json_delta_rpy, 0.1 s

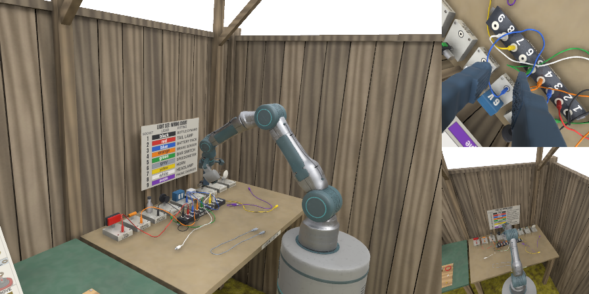R 673 -167 1013, 20 -29 -94, -38 86 -35, 34. Base. Camera -215 1284 1619, 47 -85 -23, -87 -50 5

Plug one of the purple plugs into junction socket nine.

{"arm": {"position": {"x": -7.1, "y": -23.1, "z": -2.0}, "rotation": {"roll": -2.0, "pitch": 0.9, "yaw": 1.8}}}
